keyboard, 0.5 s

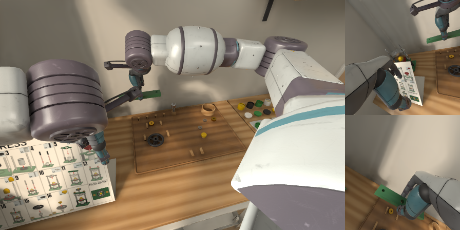R -147 385 581, 0 100 0, -23 0 97, 15, tips 21 34 153, 23 82 154, 9 55 78. L -210 342 249, 0 100 0, 78 0 -62, 46, tips 21 -12 153, 21 -103 155, 8 -54 93. Base. Head -52 42. Camera 638, 0 66 75, 100 0 0

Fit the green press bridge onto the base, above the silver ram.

R> a120 r63 s34 q2 x14 L> x1
